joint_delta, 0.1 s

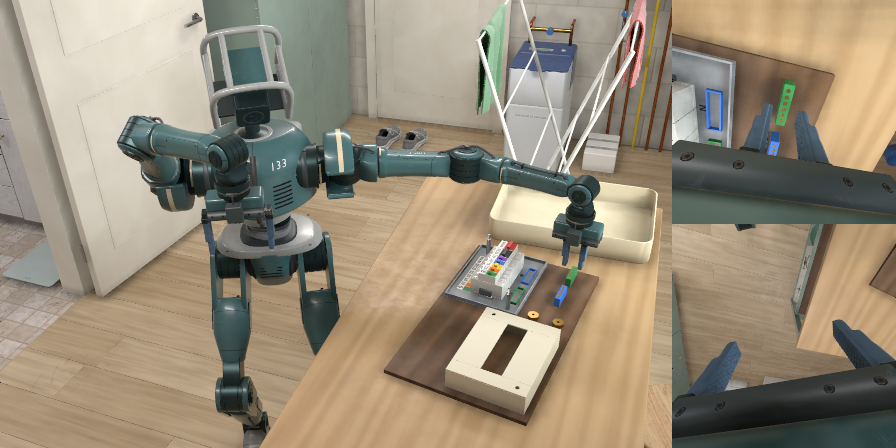R joints 136 1 -118 57 -39 97 -133, 485 -12 347, 0 0 -100, 0 100 0, 110. L joints 68 86 -65 36 87 -91 -85, 267 780 70, -1 0 -100, 57 82 -1, 28. Torso joints 351. Base. Camera 1746 149 1173, -85 2 -53, 6 100 -5

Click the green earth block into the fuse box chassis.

L496498498497505505499500 B500500500
